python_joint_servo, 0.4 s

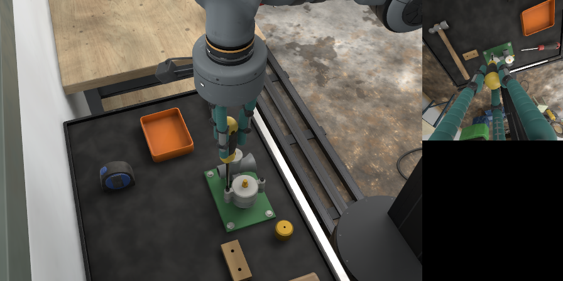R joints -33 38 63 25 -38 113 114, 691 33 1209, -1 -2 -100, 40 -92 2, 31. Torso joints 984. Base. Camera 850 456 1775, -18 -60 -78, -95 32 -2
arm.servo_j([-0.579, 0.671, 1.098, 0.437, -0.669, 1.968, 1.994])
arm.gripper.move(0.031)
torso.move(0.984)
base.move(0.000, 0.000, 0.000)

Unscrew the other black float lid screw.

arm.servo_j([-0.597, 0.699, 1.039, 0.587, -0.587, 1.818, 1.419])
arm.gripper.move(0.001)
